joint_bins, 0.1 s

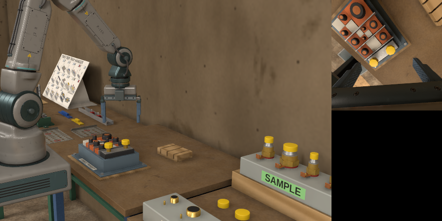R joints -19 11 -15 129 4 40 124, 424 28 187, 0 -1 -100, 84 -55 1, 110. Torso joints 574. Base. Camera -293 -1347 629, 53 81 -26, 84 -55 1

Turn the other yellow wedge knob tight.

128 122 129 127 125 136 123 255 128 128 128 128
